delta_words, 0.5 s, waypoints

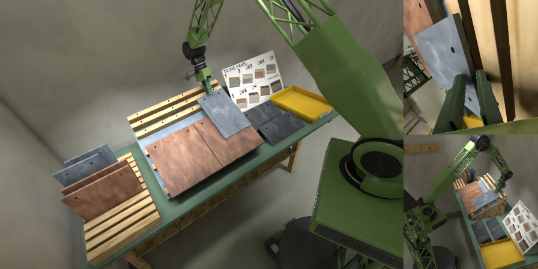R -33 520 906, 21 92 -34, -48 40 78, 19. Camera 712, -10 65 75, 99 15 0

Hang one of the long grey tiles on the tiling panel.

R left 2 up 5 away 2 tipaway 1 open 4
